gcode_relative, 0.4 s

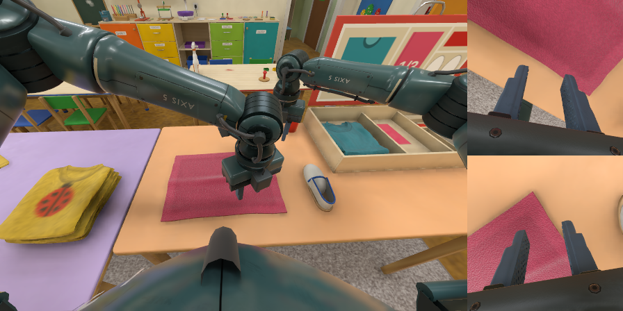R 537 -165 103, 1 0 -100, -35 -94 -1, 37. L 334 -50 102, 8 1 -100, 37 -93 2, 37. Base. Head -3 45. Camera 111 -4 445, 70 -4 -71, -5 -100 0

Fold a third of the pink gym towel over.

T1 G91 G1 X11.0 Y11.4 Z-9.4 A-0.2 B0.1 C12.9 S36.6
T2 G91 G1 X-0.6 Y-45.2 Z-9.7 A1.1 B-0.6 C-12.9 S36.6
